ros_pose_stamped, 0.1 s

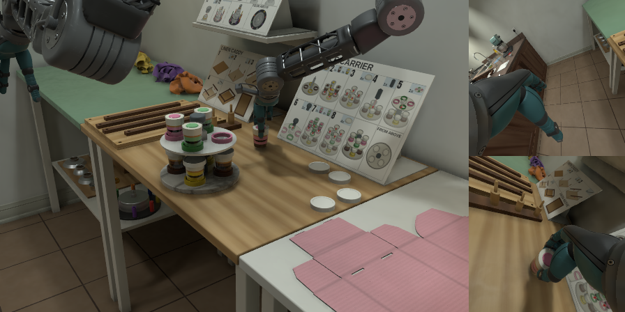R 347 -431 58, 0 0 -100, 50 -86 0, 40, tips 16 18 124, 24 73 125, 6 74 125, -10 40 62. L 632 148 282, 0 0 -100, -100 0 0, 96, tips 15 12 123, 21 -106 124, 4 -106 125, -13 -107 122. Base. Camera -246 750 551, 46 -79 -40, -87 -50 -1
right_pose: {position: {x: 0.3468, y: -0.4310, z: 0.0578}, orientation: {x: 0.966, y: 0.260, z: 0.000, w: 0.001}}
right_gripper: {position: 0.0400}
right_thumb: {thumb_x: 0.0156, thumb_y: 0.0183, thumb_z: 0.1243}
right_index: {index_x: 0.0245, index_y: 0.0729, index_z: 0.1253}
right_middle: {middle_x: 0.0065, middle_y: 0.0737, middle_z: 0.1251}
right_ring: {ring_x: -0.0099, ring_y: 0.0401, ring_z: 0.0618}
left_pose: {position: {x: 0.6322, y: 0.1482, z: 0.2821}, orientation: {x: 0.707, y: -0.707, z: 0.000, w: 0.000}}
left_gripper: {position: 0.0960}
left_thumb: {thumb_x: 0.0150, thumb_y: 0.0120, thumb_z: 0.1231}
left_index: {index_x: 0.0211, index_y: -0.1056, index_z: 0.1242}
left_middle: {middle_x: 0.0040, middle_y: -0.1062, middle_z: 0.1253}
left_ring: {ring_x: -0.0126, ring_y: -0.1069, ring_z: 0.1215}
base: {forward: 0.0000, left: 0.0000, turn_left: 0.000}

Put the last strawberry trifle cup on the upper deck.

right_pose: {position: {x: 0.3460, y: -0.4106, z: 0.0933}, orientation: {x: 0.964, y: 0.266, z: 0.000, w: 0.001}}
right_gripper: {position: 0.0254}
right_thumb: {thumb_x: 0.0172, thumb_y: 0.0395, thumb_z: 0.1201}
right_index: {index_x: 0.0231, index_y: 0.0626, index_z: 0.1233}
right_middle: {middle_x: 0.0063, middle_y: 0.0632, middle_z: 0.1221}
right_ring: {ring_x: -0.0099, ring_y: 0.0401, ring_z: 0.0588}
left_pose: {position: {x: 0.6323, y: 0.1481, z: 0.2822}, orientation: {x: 0.707, y: -0.707, z: 0.000, w: 0.000}}
base: {forward: -0.0001, left: 0.0000, turn_left: 0.000}
